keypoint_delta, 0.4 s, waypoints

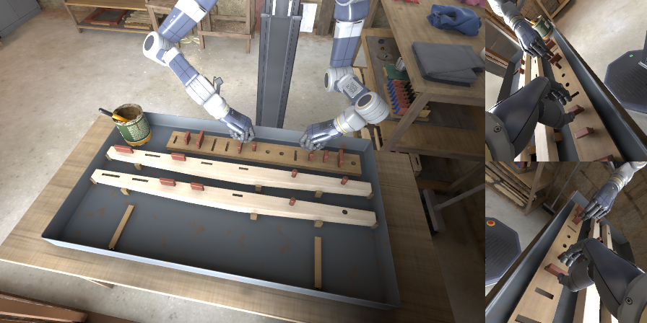R -13 662 598, 0 100 0, 98 0 -18, 22, tips 15 29 124, 24 65 125, 7 65 125, -10 40 66, -21 39 60. L 241 662 552, 0 100 0, 98 0 -18, 22, tips 15 -28 125, 24 -65 125, 6 -65 125, -10 -40 66, -21 -39 60. Base. Camera 744, -1 80 59, 100 1 0

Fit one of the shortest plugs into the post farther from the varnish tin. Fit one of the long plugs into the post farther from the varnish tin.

R499518500507500498492500501t500503500i500496500m500494500r500500500l501500499 L501518499487500502512500497t500492500i500506500m500505500r500500500l500500500
